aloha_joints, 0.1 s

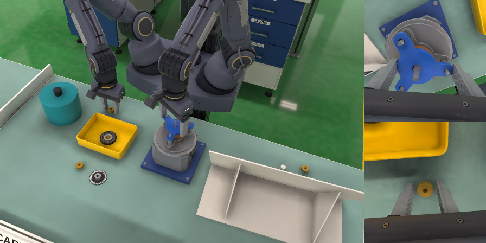R joints 24 30 35 129 -58 45 56, 339 -184 15, 0 0 -100, 0 -100 0, 36. L joints -58 34 -50 98 7 63 -21, 437 102 162, 0 0 -100, -50 -87 0, 85. Torso joints 478. Base. Camera 1066 334 916, -64 -21 -74, -36 93 4
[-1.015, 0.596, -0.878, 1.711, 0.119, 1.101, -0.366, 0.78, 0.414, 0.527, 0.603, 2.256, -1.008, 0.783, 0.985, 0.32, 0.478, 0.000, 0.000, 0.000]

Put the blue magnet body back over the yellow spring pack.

[-1.014, 0.598, -0.878, 1.714, 0.120, 1.098, -0.366, 0.91, 0.414, 0.526, 0.604, 2.256, -1.007, 0.784, 0.983, 0.00, 0.478, 0.000, 0.000, 0.000]
